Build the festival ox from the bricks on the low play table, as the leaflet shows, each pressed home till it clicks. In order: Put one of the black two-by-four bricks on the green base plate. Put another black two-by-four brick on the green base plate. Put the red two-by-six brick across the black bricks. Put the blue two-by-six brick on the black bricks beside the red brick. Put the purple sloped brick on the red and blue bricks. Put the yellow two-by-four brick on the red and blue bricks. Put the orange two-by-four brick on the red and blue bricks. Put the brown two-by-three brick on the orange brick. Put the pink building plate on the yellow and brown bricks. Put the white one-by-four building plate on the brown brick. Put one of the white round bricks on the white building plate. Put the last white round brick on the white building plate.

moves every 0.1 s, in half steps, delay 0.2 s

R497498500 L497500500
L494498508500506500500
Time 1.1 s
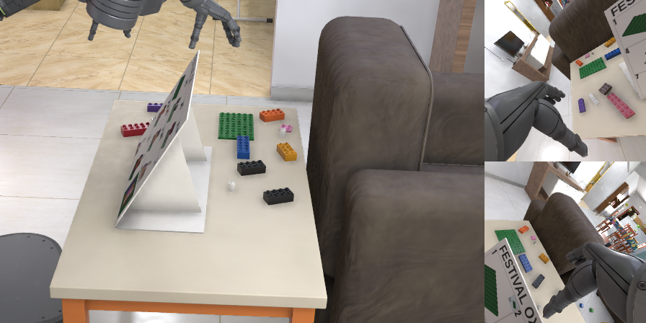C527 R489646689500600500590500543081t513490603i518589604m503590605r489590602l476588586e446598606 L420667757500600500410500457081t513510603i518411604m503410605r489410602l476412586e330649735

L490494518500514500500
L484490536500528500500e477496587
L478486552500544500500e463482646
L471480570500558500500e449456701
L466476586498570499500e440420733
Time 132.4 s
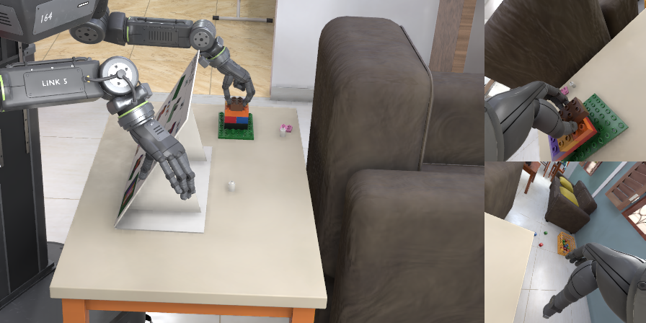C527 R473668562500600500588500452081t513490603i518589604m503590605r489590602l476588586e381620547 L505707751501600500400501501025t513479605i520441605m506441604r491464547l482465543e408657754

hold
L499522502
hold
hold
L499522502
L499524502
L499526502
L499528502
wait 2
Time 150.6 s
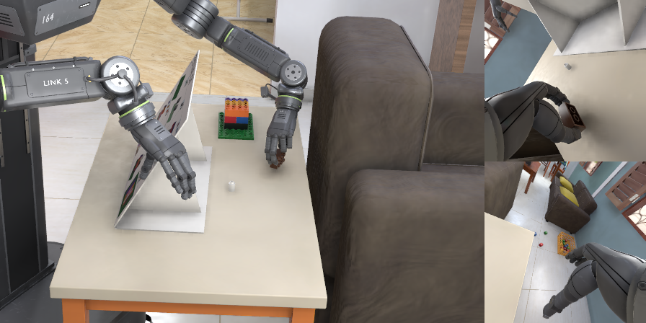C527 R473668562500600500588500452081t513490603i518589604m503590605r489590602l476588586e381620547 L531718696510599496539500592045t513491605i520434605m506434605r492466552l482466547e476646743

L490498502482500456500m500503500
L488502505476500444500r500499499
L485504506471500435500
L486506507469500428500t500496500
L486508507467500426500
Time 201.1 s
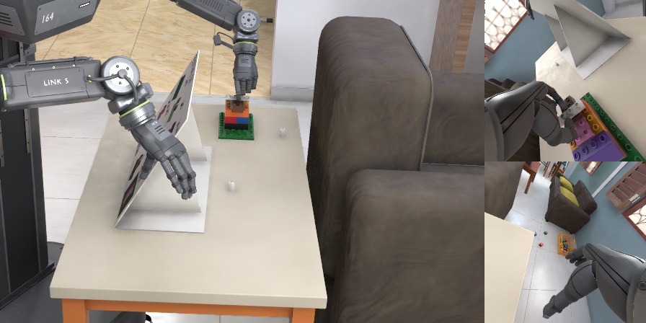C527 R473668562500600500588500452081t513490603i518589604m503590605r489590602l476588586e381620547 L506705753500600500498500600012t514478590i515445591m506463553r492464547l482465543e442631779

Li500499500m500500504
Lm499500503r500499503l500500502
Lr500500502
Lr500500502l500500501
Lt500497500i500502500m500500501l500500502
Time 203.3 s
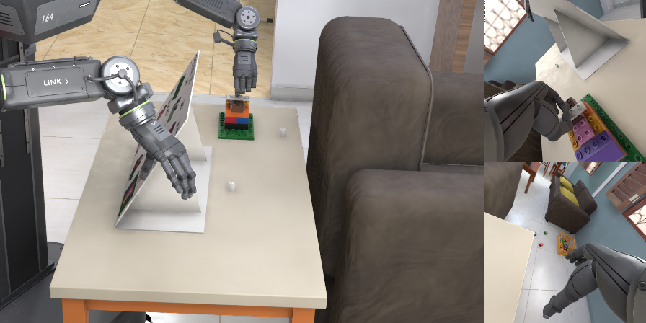C527 R473668562500600500588500452081t513490603i518589604m503590605r489590602l476588586e381620547 L506703753500600500499500600000t514466591i516457592m505463562r492466555l482467550e442630779

L500508500501500498500m500500497l500500498
L500510500r500500498
L497510500l500500499
L497512500t501495497i501505497r500499499
L499514502t502488493i502510493m500500499
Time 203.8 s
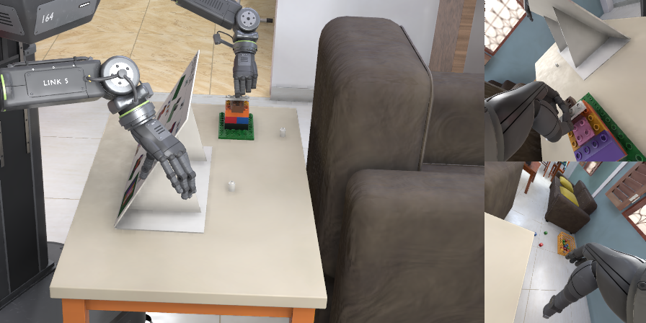C527 R473667562500600500588500452081t513490603i518589604m503590605r489590602l476588586e381620547 L506704753501600500499500600000t515467590i517458591m505463558r492466552l482467547e442630779

L499514502t503482489i502515489m500500498r500499498l500499498
Lm500500497
L499512502i503515489r500500498
Lm500500498r500500498l500499498
Lm500499498
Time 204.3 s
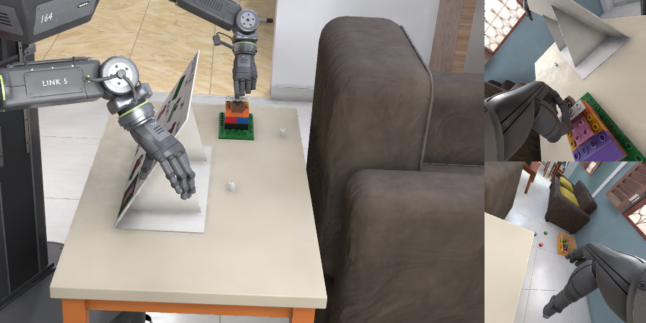C527 R473668562500600500588500453081t513490603i518589604m503590605r489590602l476588586e381620547 L506705753501600500499500600000t514466589i517459590m505463555r492465550l482466545e442631778

Lr499499498
Ll500500499
hold
Lt503487493i502511492m500500498r500499498l500499498
L499500502t502492496i501506496
L500488500t501498499i500501499m500499498r500499498
L500486500t501499500i500500501m500500501r500500501l500501501
Li501500500m500501503r500501503l501501502
Lt501499499i501501499m500501504r500501504l501502503
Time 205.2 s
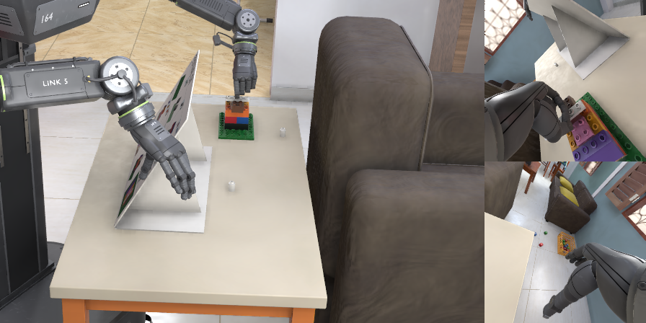C527 R473668562500600500588500452081t513490603i518589604m503590605r489590602l476588586e381620547 L506705753501600500499500600000t514466589i517459590m505462551r491463545l481464541e442631778

Li500501499m500501503r500501503l501501503
L497498500m500501503
Lr500500501
L498496499t500499500r500500501
L504486498500494500500t500502500i500497500m500500502r500500502l500500501
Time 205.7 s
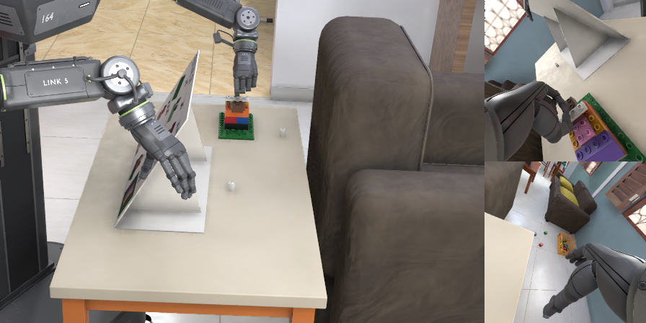C527 R473667562500600500588500452081t513490603i518589604m503590605r489590602l476588586e381620547 L506704753501600501499499600000t514467589i517458591m505463556r492465549l482466545e442630779

L511478496500486500500t500509501i499489501m500500504
L526480493500472500500t500513501i498484501m500500505l501502503e505490504
L543488489500458500500t500511502i498486501r500500502l501502503
L560504484500442500500t499506500i498493500
L572520482500430500500r500500502
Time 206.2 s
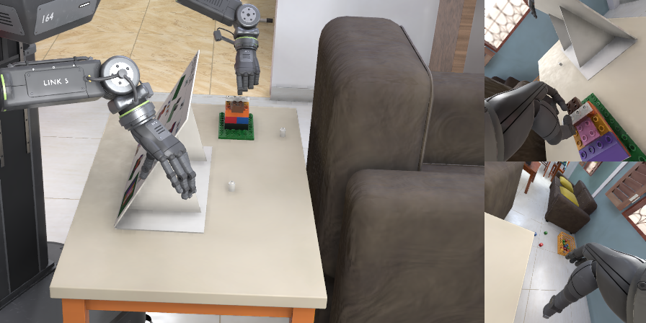C527 R473667562500600500588500452081t513490603i518589604m503590605r489590602l476588586e381620547 L508701753501600501493499600007t514475590i516448592m505464560r492465552l482466547e441629779

L578532481498422499500l500500501
L582542479498420499500r500500501
L580550478498420499500
L579556480498424499500t501500500r500501501l500499501
L569556482500432497500
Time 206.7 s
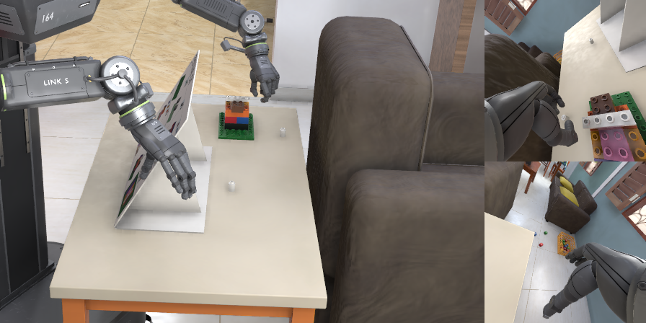C527 R473668562500600500588500452081t513490603i518589604m503590605r489590602l476588586e381620547 L522705749499600501449499586016t513481590i514441592m505464562r492465554l482468549e445633777

L560552484500442497500
L544546487500456497500
L529538490500470497500
L515526494
hold
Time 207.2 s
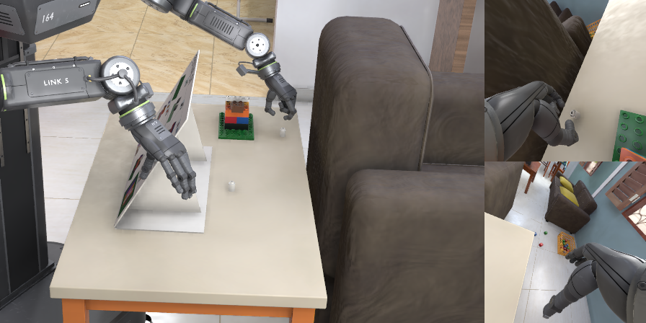C527 R473668562500600500588500452081t513490603i518589604m503590605r489590602l476588586e381620547 L535716746499600500417499556016t514481590i514441592m505464562r492466555l482467550e452640769

hold
hold
hold
L498512499
L498524496501498498500
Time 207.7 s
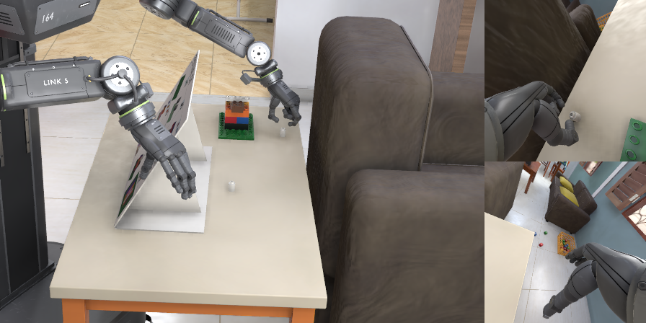C527 R473668562500600500588500452081t513490603i518589604m503590605r489590602l476588586e381620547 L538720745500600500413500550016t514481590i514441592m505464562r492466555l482467550e453642767

L498532496
L498532496
L498526499
L498520499
hold
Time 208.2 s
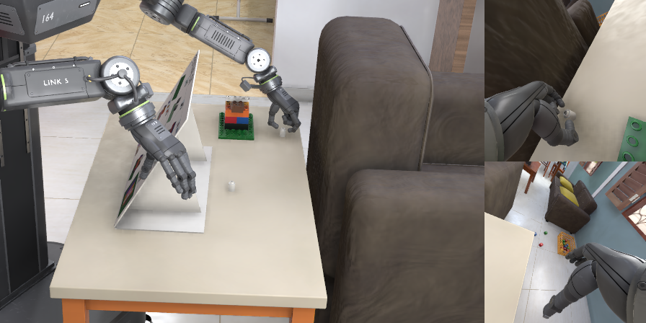C527 R473668562500600500588500452081t513490603i518589604m503590605r489590602l476588586e381620547 L538725745500600500413500549016t514481590i514441592m505464562r492466555l482467550e453645764

L497506500
hold
hold
hold
Lt500498500i500503500
L500498500t500495500i501505500
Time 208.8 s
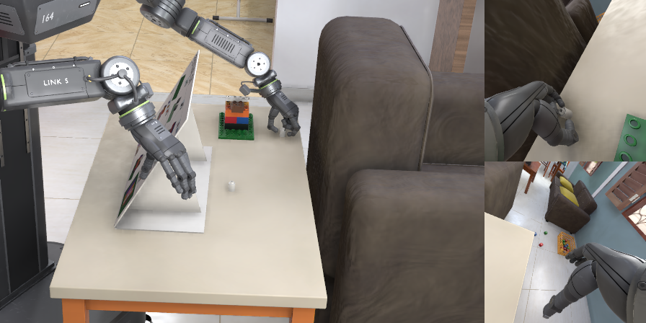C527 R473668562500600500588500452081t513490603i518589604m503590605r489590602l476588586e381620547 L537727745500600500413500549016t514481590i514441592m505464562r492466555l482467550e454647762

Li501505500
Li500505500
Lt500498500i500505500
Li500505500
Lt500498500i501505500
Lt500501500i500501499
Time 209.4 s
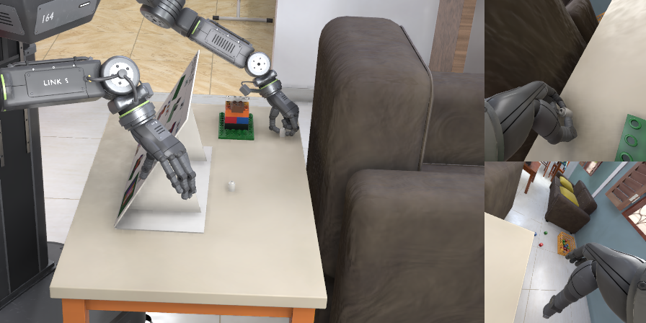C527 R473668562500600500588500452081t513490603i518589604m503590605r489590602l476588586e381620547 L538727745500600500413500549007t514475590i515448592m505464562r492466555l482467550e454647762

Lt501498499i501503498m500500499r500500499l500500499
Lt501495498i501505497m500500497r500500497l500500498
Ll501500498
Lt501494498i501506498m500500497r500500498l501500498
Lm500500497r500500498l501500498
